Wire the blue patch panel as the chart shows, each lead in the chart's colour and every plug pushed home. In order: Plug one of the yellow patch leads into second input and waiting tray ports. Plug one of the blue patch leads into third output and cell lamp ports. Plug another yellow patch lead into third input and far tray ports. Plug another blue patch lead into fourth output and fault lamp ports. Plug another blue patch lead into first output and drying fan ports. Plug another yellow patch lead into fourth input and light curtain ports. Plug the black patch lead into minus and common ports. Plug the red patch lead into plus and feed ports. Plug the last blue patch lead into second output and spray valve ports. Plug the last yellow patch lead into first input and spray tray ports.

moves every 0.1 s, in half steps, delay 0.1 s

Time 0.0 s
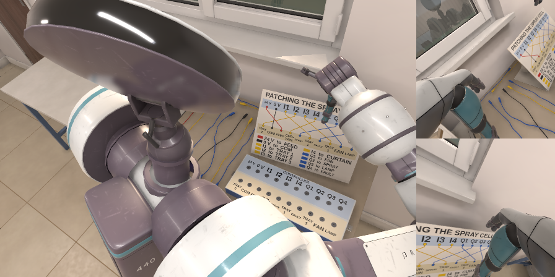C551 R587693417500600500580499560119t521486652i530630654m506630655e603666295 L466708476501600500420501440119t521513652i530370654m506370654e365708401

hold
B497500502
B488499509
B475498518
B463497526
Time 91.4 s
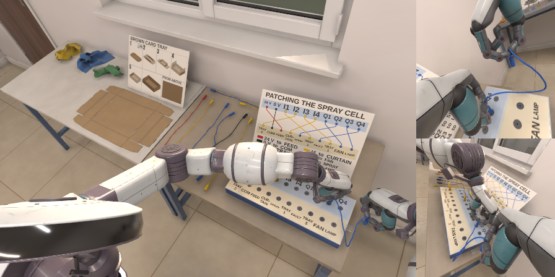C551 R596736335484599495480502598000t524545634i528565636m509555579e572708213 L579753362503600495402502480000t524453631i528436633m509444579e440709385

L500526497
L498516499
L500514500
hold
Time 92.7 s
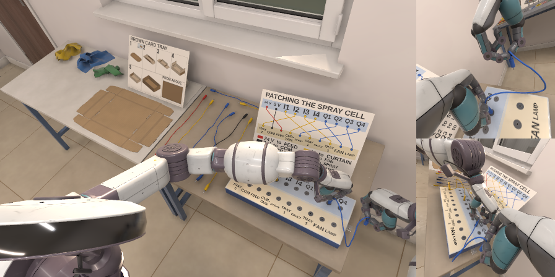C551 R597736335483598495480502598000t524545634i528565636m509555579e572708213 L579753362502600494402500480000t523455632i527431634m509446585e440709385

L496506502491500499500t501506501m499500507
L495508504491500499500i500498500e489502505
L496506505491500499500t500501500
Lt500499500
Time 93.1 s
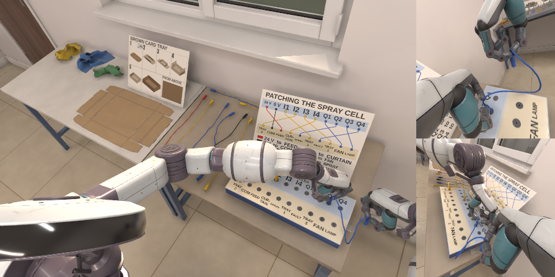C551 R597736335484598495480502598000t524545634i528565636m509555579e572708213 L578754363503599487402500479007t524462633i526422635m508446593e438710386

hold
hold
hold
Lt500497500i500504500
Lt500495500i501505500
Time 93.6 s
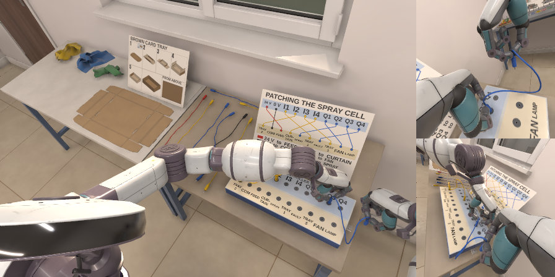C551 R597736335484598495480502598000t524545634i528565636m509555579e572708213 L578754362503599487402500480006t524461633i526422635m508446593e438710386

Li501505500
Lt500497500i501505500
Lt500497500i500505500
Lt500497500i500505500
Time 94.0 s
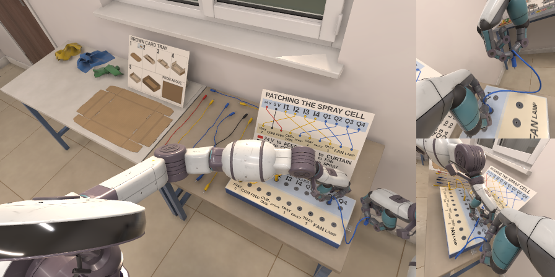C551 R597736335484598495480502598000t524545634i528565636m509555579e572708213 L578754362503599487402500480000t524455634i527430636m508446593e438710386

Lt500496500i500505500
Lt500501500i501505500
Lt500500499i500501499
Lt500496498i500503498m500500498
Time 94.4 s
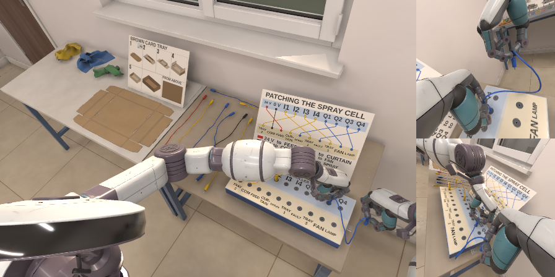C551 R597736335484598495480502598000t524545634i528565636m509555579e572708213 L578754362503599487402500480000t524455634i528433636m508446593e438710386

Lt500494498i500504498m500501496
Li501504498
Lm500500496
Lt501495498i501505498m501500496
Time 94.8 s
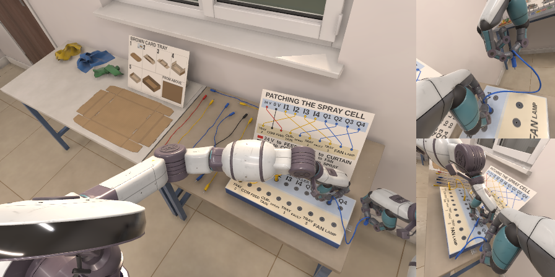C551 R597736335484598495480502598000t524545634i528565636m509555579e572708213 L578754362503599487402500480000t524454634i528433636m508447589e438710386

Lm501500496
Lm500500496
L500502500
L500504500503500500500m500500496
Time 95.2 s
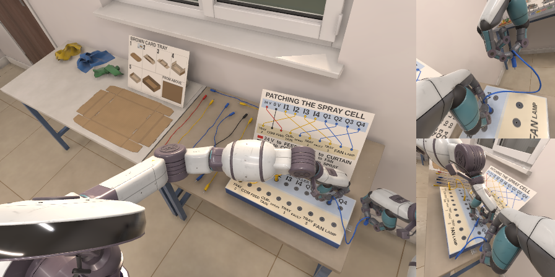C551 R597736335484598495480502598000t524545634i528565636m509555579e572708213 L578754362503599487402500480000t524454634i528433636m509446584e438710386

L501506498507500500500
L501510498510500503500m500499497
L500518497512500504500
L501526498
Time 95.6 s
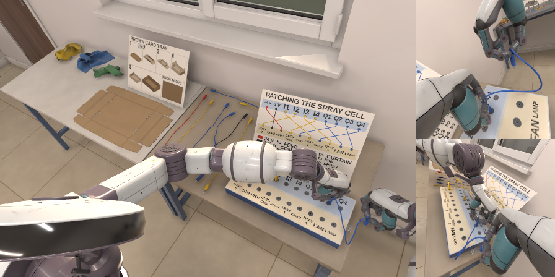C551 R597736335484598495480502598000t524545634i528565636m509555579e572708213 L578754362502600492402501480000t524454634i528433636m509446580e438710386

L499532502503500502500m500499498
L498534503
L498532506
L499524504
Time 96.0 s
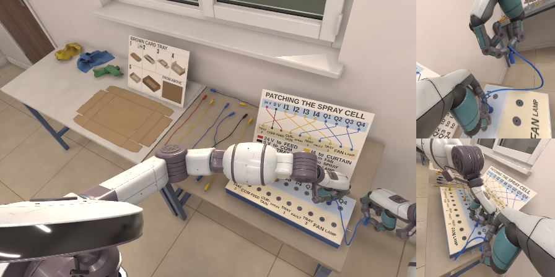C551 R597736335484599495480502598000t524545634i528565636m509555579e572708213 L578756362502600494402501480000t524455633i528433635m509445578e439710385

L499510502
L500506500
L500506500
hold
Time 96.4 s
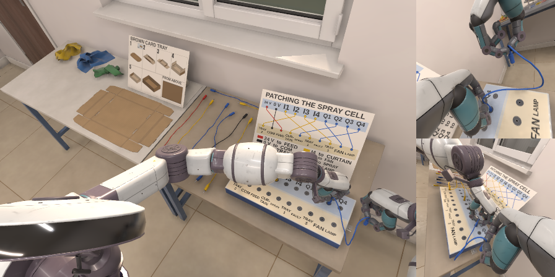C551 R597736335484598495480502598000t524545634i528565636m509555579e572708213 L578756363501600494402500480000t524455634i528433636m509445578e439710385

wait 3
Lt501497501i500502501m500500501
L500506500t500508510i497488511m500501506
Lt499525517i495473516m500501511
Lt495528516i495466515m500499510
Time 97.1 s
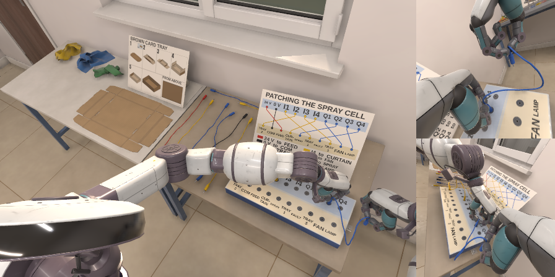C551 R597736335484598495480502598000t524545634i528565636m509555579e572708213 L578755362501600494402500480002t524459640i526427643m509446582e439710385

Lt500525509m500499508
Lt501513503i499487502m500500505
Lt500507501i499494501
hold
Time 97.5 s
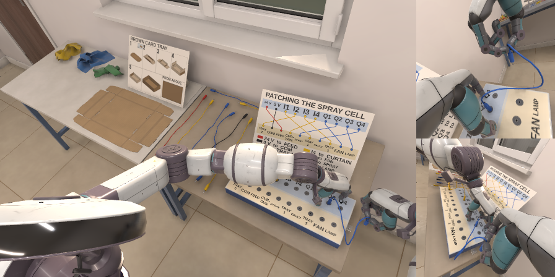C551 R597736335484598495480502598000t524545634i528565636m509555579e572708213 L578756362501600494402500480047t523488653i522396654m509445593e439710385

hold
L500498500
L500494500
L499492502
L499490502
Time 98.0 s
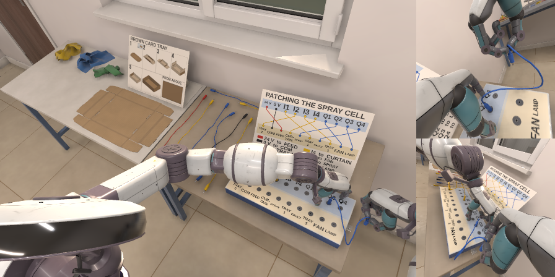C551 R597736335483598495480502598000t524545634i528565636m509555579e572708213 L578756363501600495402500480048t521489653i521395654m509445593e439710385

L499486504
L499478509
L497468515
L491462523e491478519
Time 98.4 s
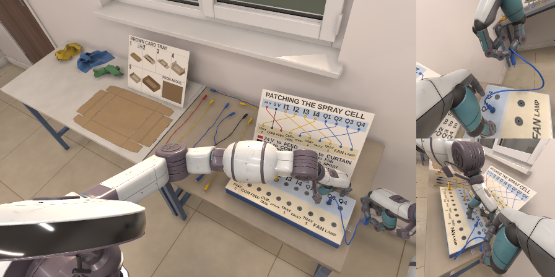C551 R597736335483598495480502598000t524545634i528565636m509555579e572708213 L578752364501600495402500480048t521489653i521395654m509445593e439708387

R497498500 L480460530498500499500e481478526
R489498505 L470462538496500499500
R477494508 L455468544493500500500
R461492513 L447474536491500499500
